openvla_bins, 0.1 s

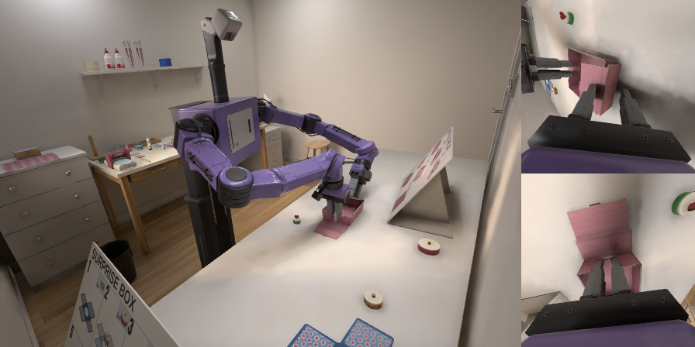R 272 143 939, 21 85 49, -77 -17 62, 16. L 371 90 1051, -39 89 -23, 52 41 75, 44. Camera 552, -9 -92 -37

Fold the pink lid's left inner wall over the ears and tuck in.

128 128 128 128 128 128 51 125 129 125 128 128 128 120
